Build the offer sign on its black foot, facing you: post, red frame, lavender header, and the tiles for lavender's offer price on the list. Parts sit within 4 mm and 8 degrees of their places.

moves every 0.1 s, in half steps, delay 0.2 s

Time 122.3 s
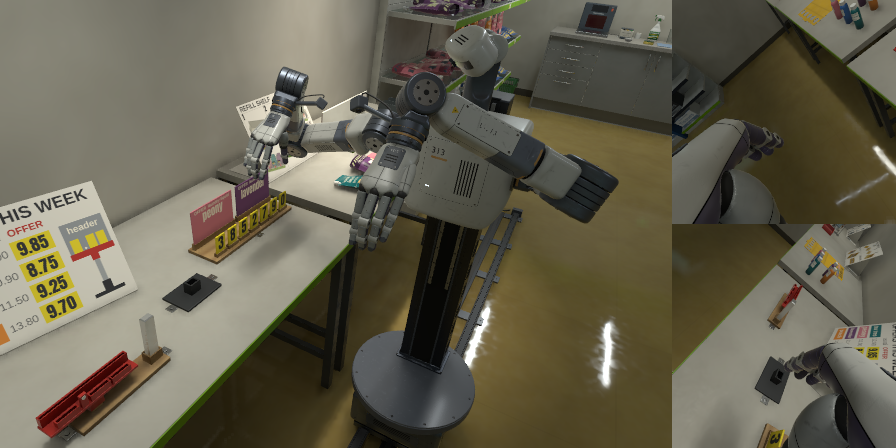C531 R468628534500600500453500412096t515488623i521606624m504606625r487607622l472604602e479638613 L522599422500600500547500588096t515512623i521394624m504394625r487393622l472396602e611581434

hold
R500496500 L500496500
R500486500e500486500 L500486500e500486500
R500472500e502470501 L500472500e500470500
R500458500e500458500 L500458500e500458500
R502448501e495452497 L502448501e499454502
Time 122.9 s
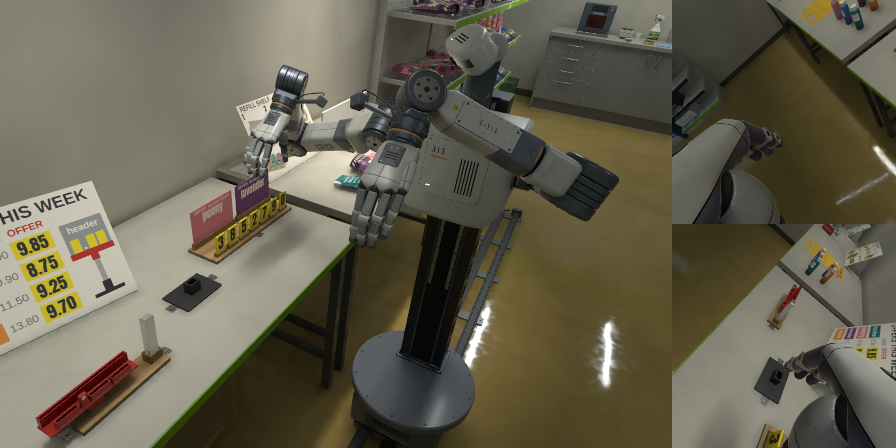C531 R468626534500600500453500412096t515488623i521606624m504606625r487607622l472604602e479637613 L522597422500600500547500588096t515512623i521394624m504394625r487393622l472396602e611580434

R500448500e495452497 L500448500e499454502
R498450499e497452498 L500450500e499454502
R500456500e500456500 L500456500e500456500
R500458500e502458501 L500458500e500456500
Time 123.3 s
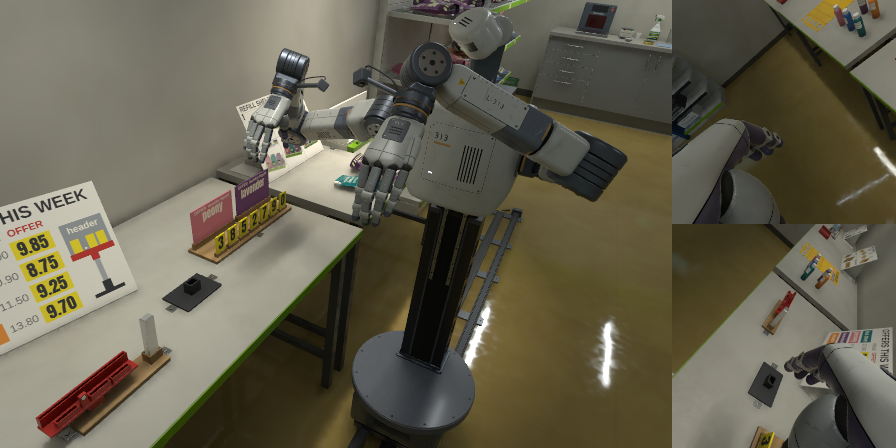C531 R468615534500600500453500412096t515488623i521606624m504606625r487607622l472604602e478627613 L522586422500600500547500588096t515512623i521394624m504394625r487393622l472396602e611571434

R500458500e502456501 L500458500e500456500
R500456500e500454500 L500454500e500454500
R500456500e500456500 L500456500e500456500
R500456500e500458500 L500458500e500456500
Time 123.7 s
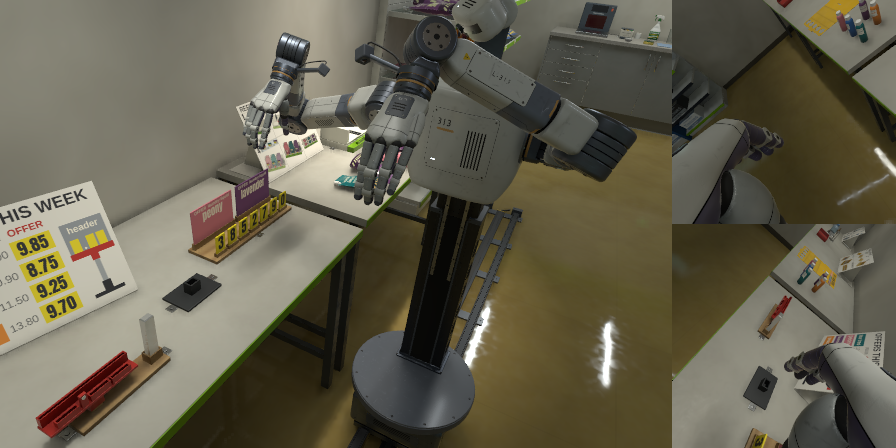C531 R468605534500600500453500412096t515488623i521606624m504606625r487607622l472604602e478615613 L522576422500600500547500588096t515512623i521394624m504394625r487393622l472396602e611559434

R500458500e502458501 L500460500e500458500
R500464500e503462502 L500464500e501460498
R500474500e508470505 L500474500e502468497
L500486500
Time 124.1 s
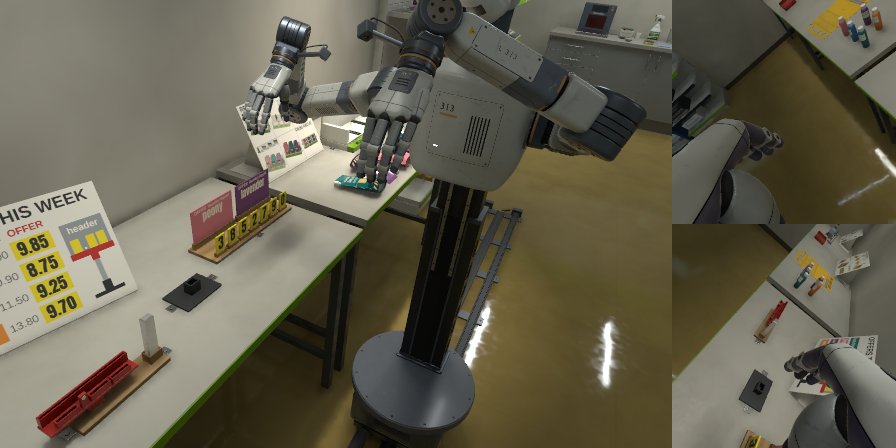C531 R468596534500600500453500412096t515488623i521606624m504606625r487607622l472604602e478607613 L522567422500600500547500588096t515512623i521394624m504394625r487393622l472396602e611550434

hold
R500500500
hold
hold
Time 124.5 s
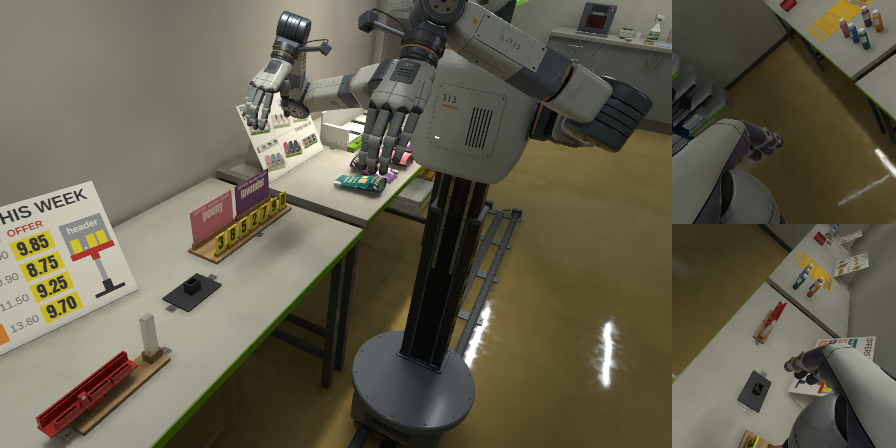C531 R468595534500600500453500412096t515488623i521606624m504606625r487607622l472604602e479605613 L522566422500600500547500588096t515512623i521394624m504394625r487393622l472396602e611548434

hold
B502500496
B506500487
B511500476
B516500466
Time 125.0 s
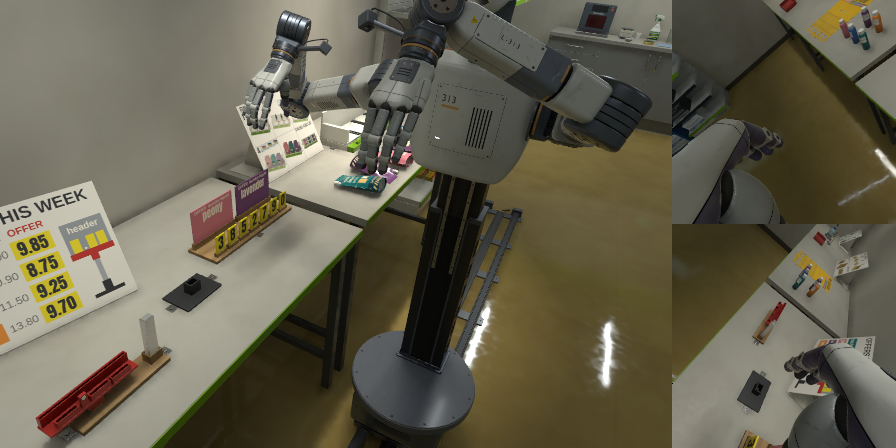C531 R468594534500600500453500412096t515488623i521606624m504606625r487607622l472604602e479605613 L522565422500600500547500588096t515512623i521394624m504394625r487393622l472396602e610548434

B521501457
L497502498 B525502449
B529503441
B532504434
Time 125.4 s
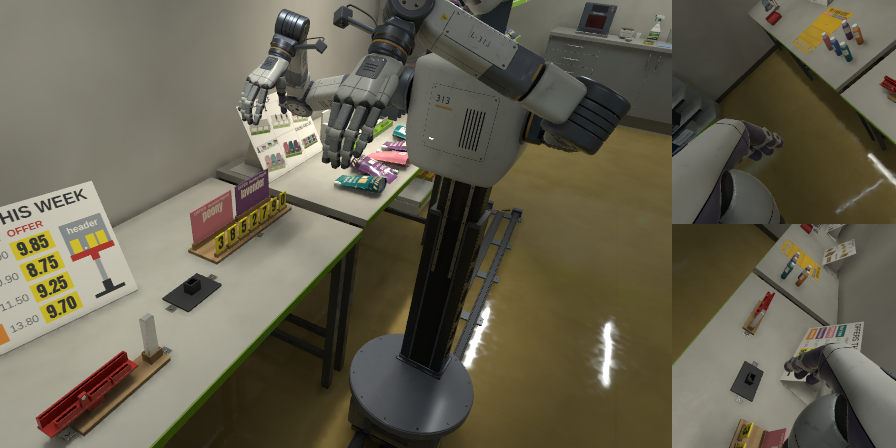C531 R464594542500600500443500418096t515488623i521606624m504606625r487607622l472604602e484605621 L504565425500600500557500582096t515512623i521394624m504394625r487393622l472396602e591548425

B536506428
B537509424
B539512420
B539514418
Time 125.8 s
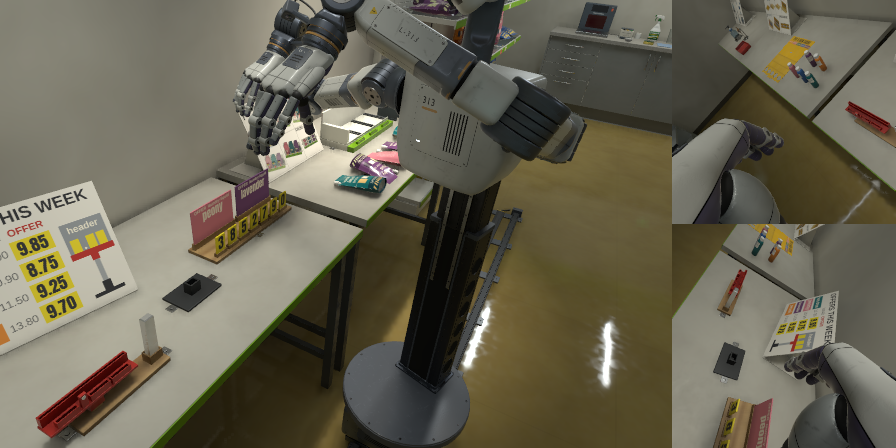C531 R459594554500600500430500429096t515488623i521606624m504606625r487607622l472604602e492605627 L479566431500600500570500571096t515512623i521394624m504394625r487393622l472396602e568548418

B539516419
B537519419
B535521420
B533521423
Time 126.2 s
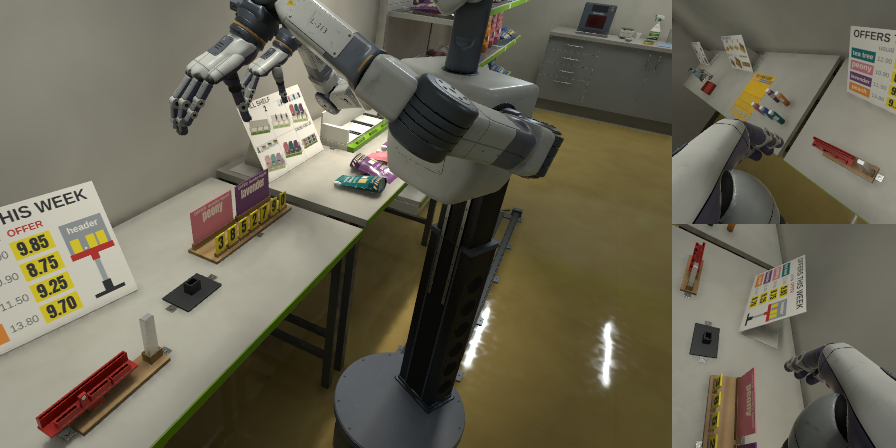C531 R459594569500600500415500448096t515488623i521606624m504606625r487607622l472604602e509605632 L449566445500600500585500552096t515512623i521394624m504394625r487393622l472396602e532548411

B529522428
B524522434
B521519441
B517517449
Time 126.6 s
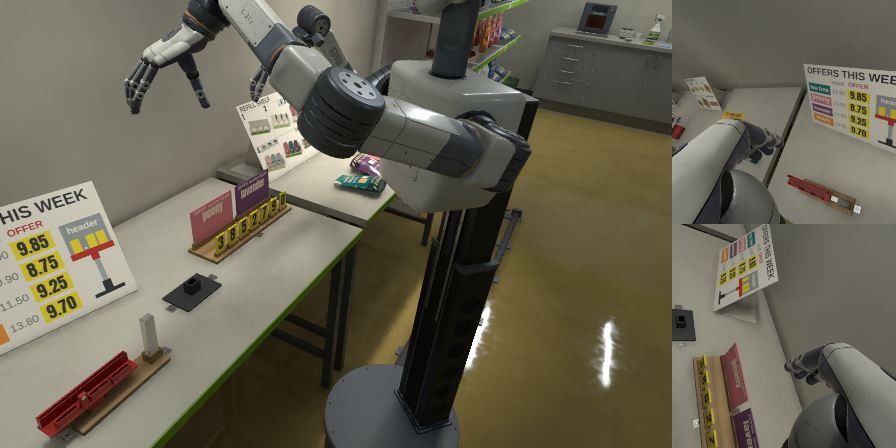C531 R466595580500600500405500468096t515488623i521606624m504606625r487607622l472604602e529605630 L428566462501600500595500532096t515512623i521394624m504394625r487393622l472396602e501548410

B513516456
B510512465
B507508476
B504505487
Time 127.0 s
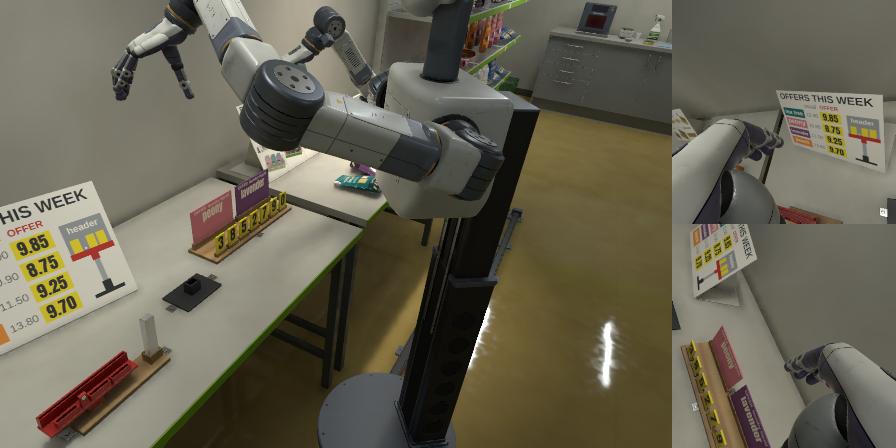C531 R475595587500600500401500484096t515488623i521606624m504606625r487607622l472604602e544605626 L418566476500600500599500516096t515512623i521394624m504394625r487393622l472396602e482548413

hold
hold
hold
hold
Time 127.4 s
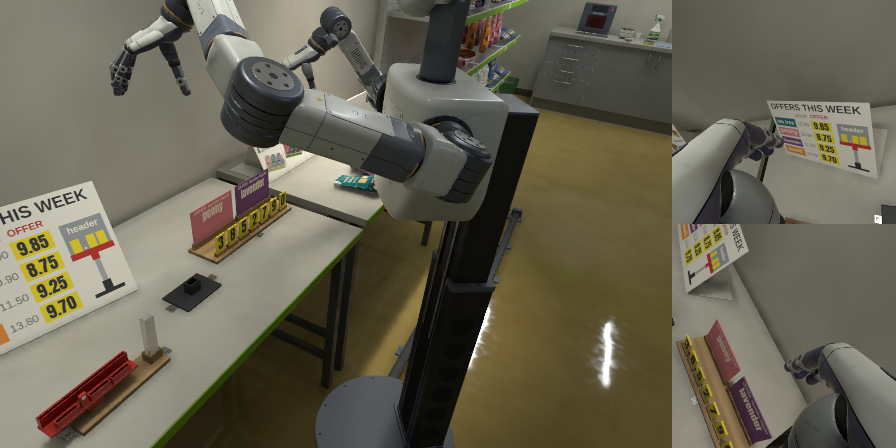C531 R477594588500600500401500488096t515488623i521606624m504606625r487607622l472604602e549605624 L416566480500600500599500512096t515512623i521394624m504394625r487393622l472396602e477548414

hold
hold
Li499500500m500504500
Li498500500m500524497r500516501l500505502
Li496500500m501551480r500544493l502529507
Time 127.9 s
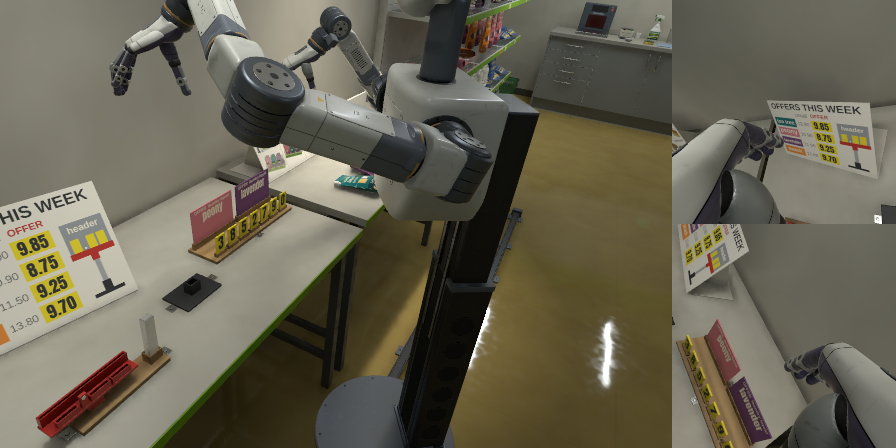C531 R477594588500600500401500488096t515488623i521606624m504606625r487607622l472604602e549605624 L416566480500600500599500512096t515512623i521394624m504394625r487393622l472396602e477548414

Li495500500m502555456r502563465l506558492
Lm502535456r503549448l507559464
Lm501513472r502521456l505534455
Lr501504480l501508465
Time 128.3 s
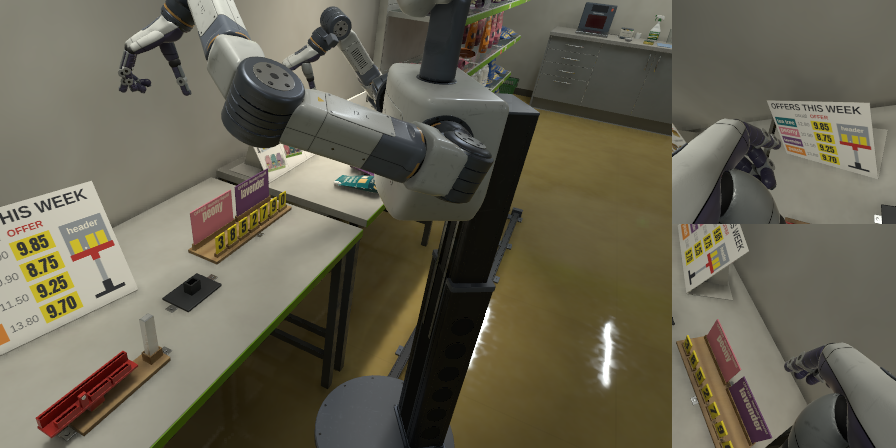C531 R478594588500600500401500488096t515488623i521606624m504606625r487607622l472604602e549605624 L416566480500600500599500512074t515512623i516395624m505451595r488450602l475441604e477548414

Lm500501495l500500488
Lr500500498l501500498
Ri499500500m500496500 Lm500500497r500499495l501500498
Ri497500500m500476497r500484501l500495502 Lr500499496
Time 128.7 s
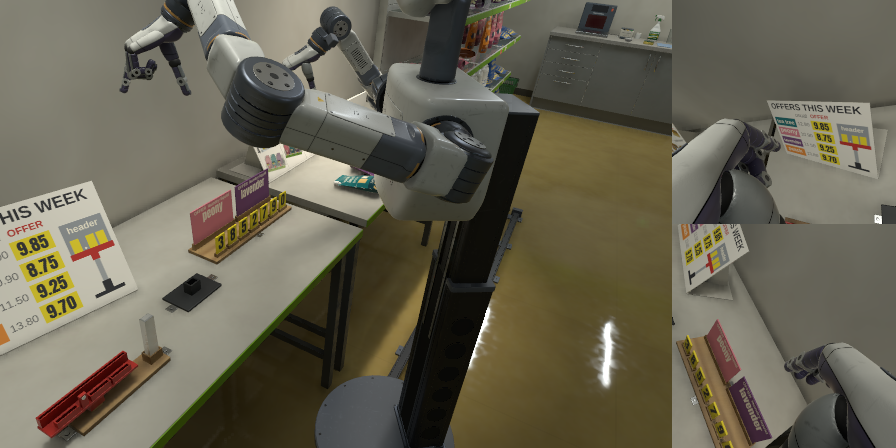C531 R478594588500600500401500488096t515488623i521606624m504606625r487607622l472604602e549605624 L416566480500600500599500512071t515512623i515396624m506456576r490461571l479461562e477548414

Ri496500500m501449480r500456492l502471507 Lr500500498l500500498
Ri495500500m502444456r502437465l506442492 Lr500500499l500500499
Rm502465456r503451448l507441464
Rm501487472r502477457l505466455
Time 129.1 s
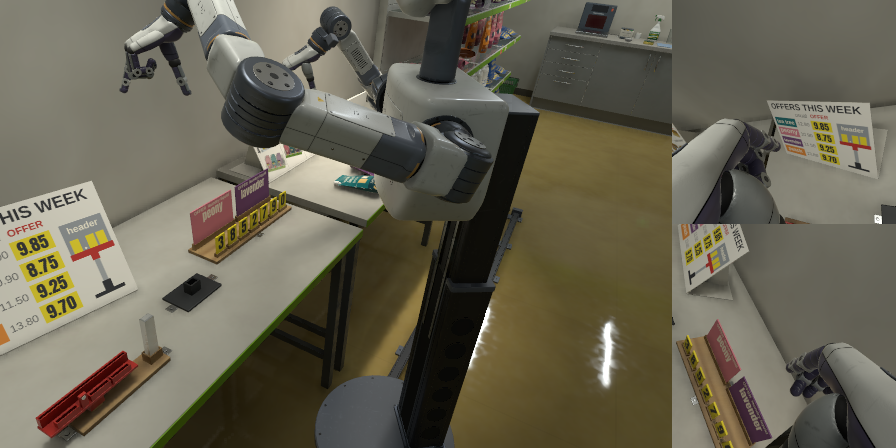C531 R478594588500600500401500488078t515488623i517605624m505556606r488562613l474574609e549605624 L416566480500600500599500512071t515512623i515396624m506456574r490460566l479461560e477548414

Rl501492467
Rm500499495l500500488
Rr500500498l501500498
Rr500500498l501500498
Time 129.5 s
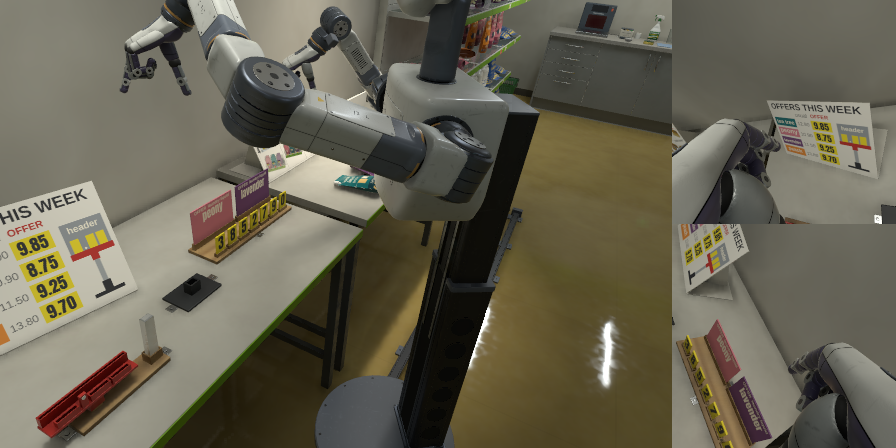C531 R478594588500600500401500488072t515488623i515605624m506544577r490539570l478539563e549605624 L416566480500600500599500512071t515512623i515396624m506456574r490460566l479461560e477548414

hold
Rr500500498l500500498
Rl500500498
Rr500501499
Rr500501499
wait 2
Rt500502501i500496501 L499520490500504500500t500498501i500502501
Rt500512502i500483502 L500544478500508500500t500488501i500512501
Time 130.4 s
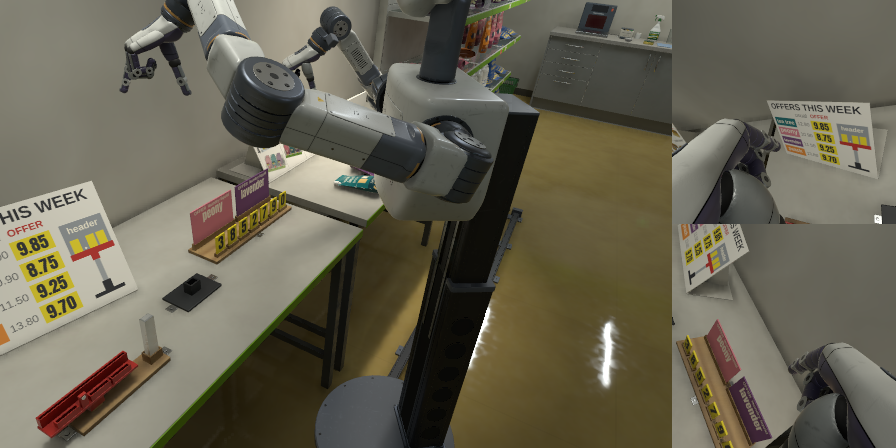C531 R478594588500600500401500488072t515488623i515605624m506544574r490540567l479539560e549605624 L416566480500600500599500512071t515512623i515396624m506456574r490460566l479461560e477548414

Rt500512501i500483501 L498568466500512500500
Rt500513501i500487501 L496584457500516500500t500487501i500512500
Rt500508500i500489500 L497594453502518501500i500510499
Ri500488500 L498598454502518501500t500494499i500511500e519562429
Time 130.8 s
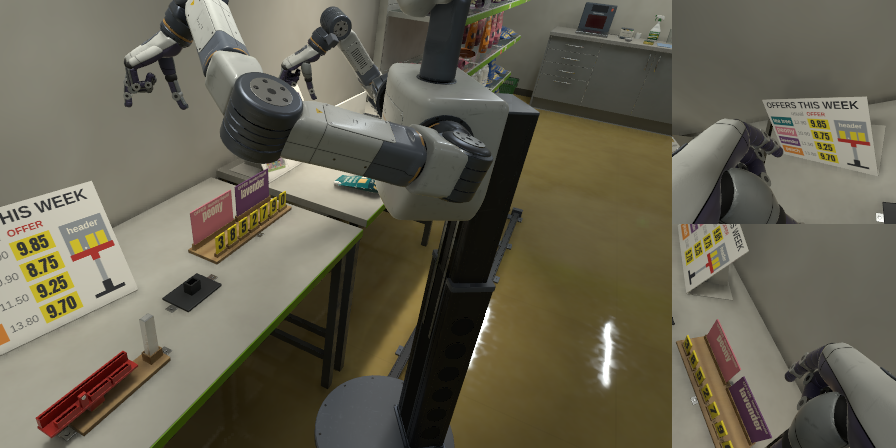C531 R478594588500600500401500488054t515497624i515589625m506544574r490540567l479539560e549605624 L416576475500600500600500505054t515501626i515408626m506456574r490460566l479461560e477557404

Rt500502498 L499598452501518503500t500491499i500512500e524560432
Rt500508499i500488499 L498598454499518502500t500490499i500512500e525556442
Rt500511500i500488500 L498598454500518500500t500490500i500511500
Rt500511500i500488500 L497598453500518500500t500489500i500505500
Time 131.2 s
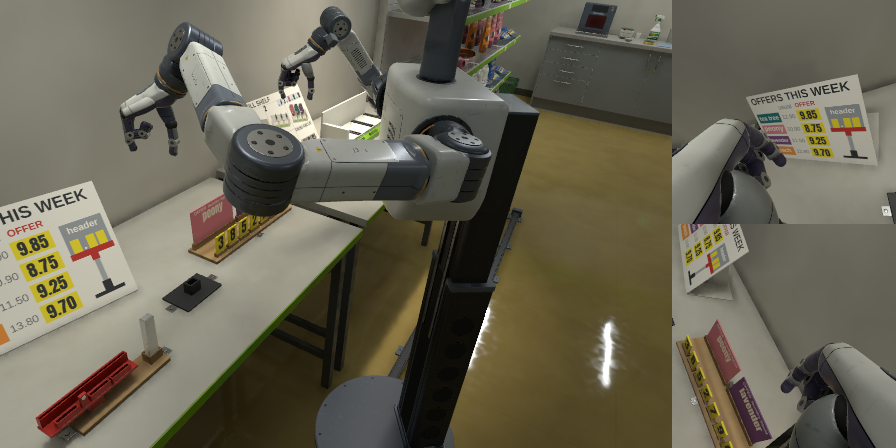C531 R478594588500600500401500488041t515505625i515577625m506544574r490540567l479539560e549605624 L416596465499600500600501492038t515492624i515421625m506456574r490460566l479461560e482570391

Rt500511500i500496500 L498598451502518501500t500490500i500503500
Rt500510500i500496500 L498598451502518501500t500499500i500503500
Rt500511500 L499596452501518503500t501490498i502516496m500500498r500500498l500500498e538546458
Rt500504500i500499500 L499598452499518502500t500498500i500503500m501500500r500501500l500500499e537542464
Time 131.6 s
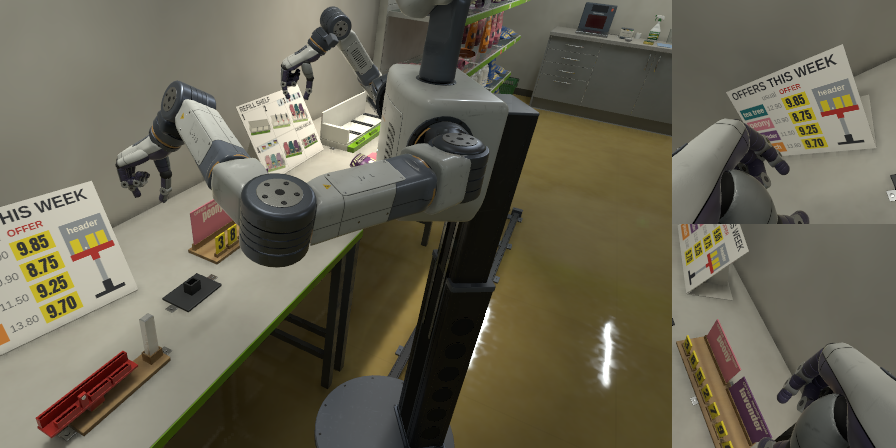C531 R477594588500600500401500488022t515518624i515566625m506544574r490540567l479539560e548605625 L415617455498600501598502479022t515479624i516429625m506456574r490460566l479461560e488582381

Rt500508498i501490497m500500499r500500498l500500499 L497598453500518500500t501485497i501512497m500500498r500500498l500500498e533538471
Rt500504500i499500500m500499500r500500499 L497600453502516501500t499501501i498492502m500500501r500500501l500500501e533540474
Rt500508498i500493498m500500499 L497596453501516503500
Rt501515496i502488496m500500497r500501498l500501498 L499598452499518502500
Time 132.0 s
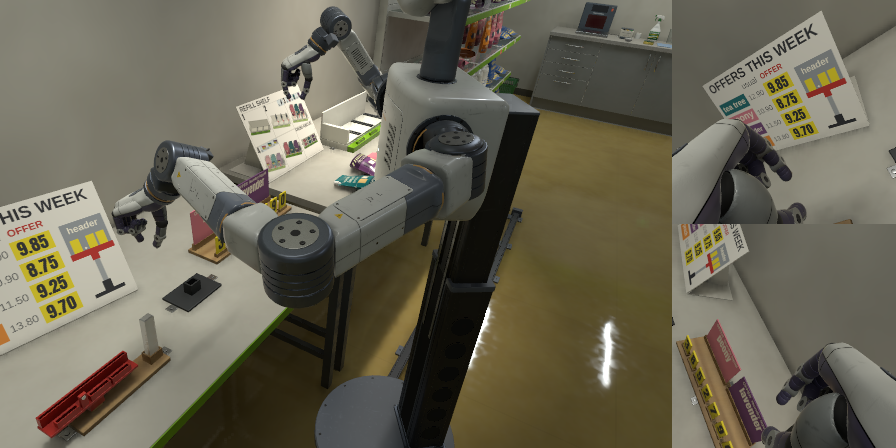C531 R478594588500600500401500488009t515527624i516560624m506544574r490540566l479539559e549605624 L415637446498600501594502466008t516471623i516439624m506456573r490460565l479461558e495590374

Rt500501500i500501500m500501500r500500501l500500501 L499598457500516500500m500500501
Rt500496502i499508502m500500501r500500501 L500594467502512501500
Rt499492503l501500501 L498584480502508501500i500499500
Rl501500500 L498570492
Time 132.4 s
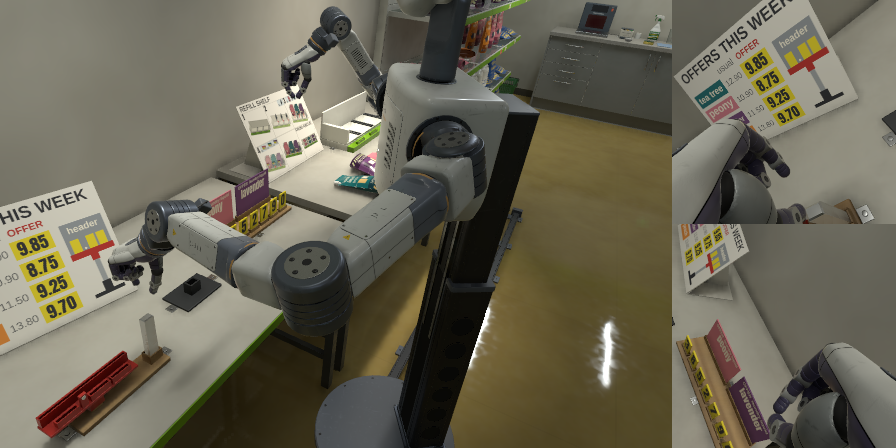C531 R478594588500600500401500488000t516536622i517555623m506544573r490540565l478539559e549605624 L414657436497600501589503455017t515476624i515431626m506456574r490460566l479461559e500598372

L498556499e498518511
L502546501
L502524501
hold
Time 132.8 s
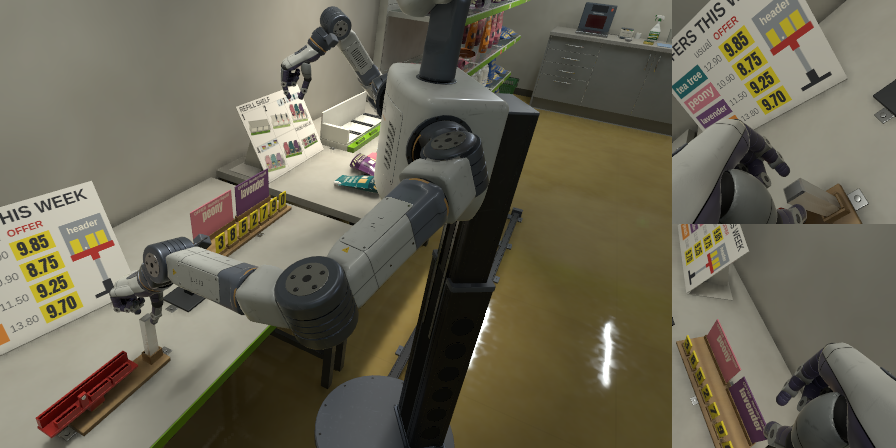C531 R477594588500600500401500488009t515530624i516563625m506544574r490540566l479539559e549605624 L414671434497600502588503453018t515476624i515430626m506456574r490460566l479461559e501602374

L498500499
hold
Lt500494500i500505500
hold
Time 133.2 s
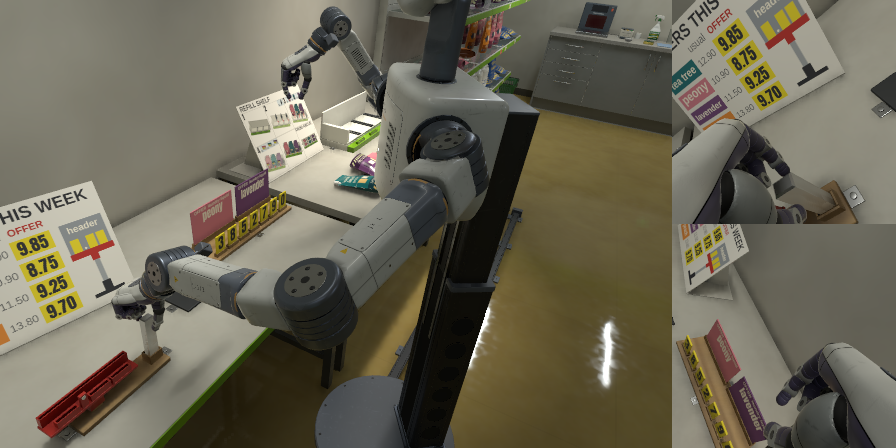C531 R478594588500600500401500488009t515530625i516563625m506544574r490540566l479539559e549605624 L414674435497600502588504453018t515476624i515430626m506456574r490460566l479461559e500603375

Li500506500
Lt500495500i500506500
Lt500496500i500506500
Lt500496500i500506500
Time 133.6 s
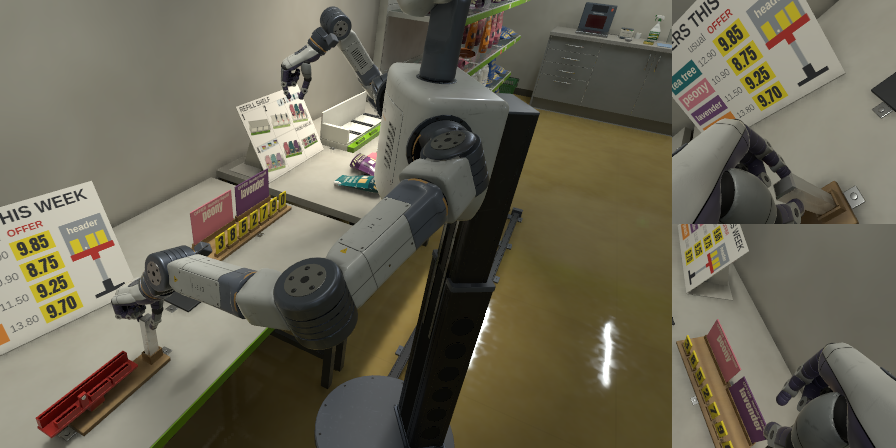C531 R478594588500600500401500488009t515530625i516563625m506544574r490540566l479539559e549605624 L414674435497600502588504453009t515470624i515437626m506456574r490460566l479461559e500603375

Lt500495500i501506500
Lt501496499i501505499
Lt501491497i502509496m500500497r500499498l500500498
Lt501486495i502514494r500500497l501500497
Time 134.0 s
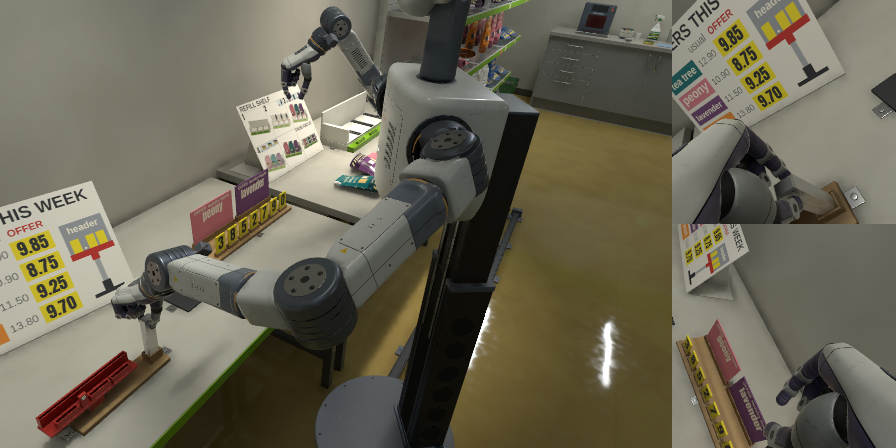C531 R478594588500600500401500488009t515530625i516563625m506544574r490540566l479539559e549605624 L414674435497600502588504453005t515468625i516440627m506456574r490460566l479461559e500603375

L500498500t501485495m500500497
L500478500t501485495i502514495m500500497r500500497l501499497
L501458506m500500497r500500497
L503446525m500500497l500500498
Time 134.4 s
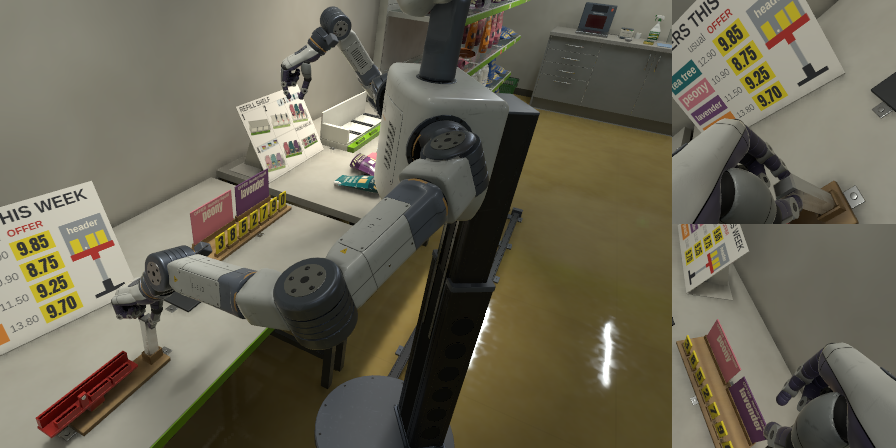C531 R477594588500600500401500488009t515530625i516563625m506544574r490540566l479539559e549605624 L414672435497600502588504453003t515467624i516441625m506456571r490460563l479461556e501603374

L506450551m500500497r500500497l500500498
L506464580
L509482598m500500497r500499497l500499498
L511492606e460510548
